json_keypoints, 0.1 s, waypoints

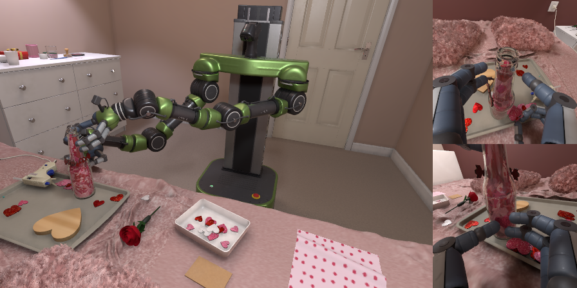R 773 -391 671, 84 53 -9, 53 -85 0, 9, tips 0 -15 129, 12 14 130, -12 6 131. L 811 -356 787, 89 -26 -37, -28 -96 0, 54, tips 0 36 145, 12 -35 147, -12 -35 147. Camera 1303 211 1099, -87 -25 -42, -30 95 5
{"right": {"points": [671.6, -454.5, 681.3, 765.3, -379.0, 670.9, 780.6, -403.3, 670.9], "thumb": [0.0, -15.4, 129.2], "index": [11.5, 14.5, 129.7], "middle": [-11.5, 6.4, 130.6]}, "left": {"points": [703.7, -324.6, 831.4, 800.4, -391.0, 786.9, 820.8, -320.4, 786.6], "thumb": [0.0, 35.9, 145.4], "index": [11.5, -34.8, 146.8], "middle": [-11.5, -34.7, 147.1]}}

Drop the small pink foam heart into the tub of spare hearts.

{"right": {"points": [652.6, -460.5, 691.3, 748.6, -388.6, 680.9, 759.2, -405.6, 680.9], "thumb": [0.0, -12.3, 127.6], "index": [11.5, 13.4, 129.8], "middle": [-11.5, 4.0, 129.3]}, "left": {"points": [691.1, -318.0, 836.5, 787.8, -384.6, 791.9, 808.3, -313.7, 791.6], "thumb": [0.0, 35.6, 145.4], "index": [11.5, -34.4, 146.8], "middle": [-11.5, -34.8, 147.1]}}
